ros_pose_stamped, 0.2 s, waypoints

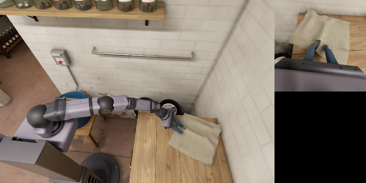R 231 -727 899, -14 -71 -69, -98 20 0, 40. Camera -219 -495 1829, 62 9 -78, 11 -99 -2
pose: {position: {x: 0.2307, y: -0.7275, z: 0.8986}, orientation: {x: 0.582, y: -0.711, z: 0.252, w: 0.305}}
gripper: {position: 0.0404}

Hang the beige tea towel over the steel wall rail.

pose: {position: {x: 0.2312, y: -0.7256, z: 0.8966}, orientation: {x: 0.583, y: -0.710, z: 0.251, w: 0.304}}
gripper: {position: 0.0304}
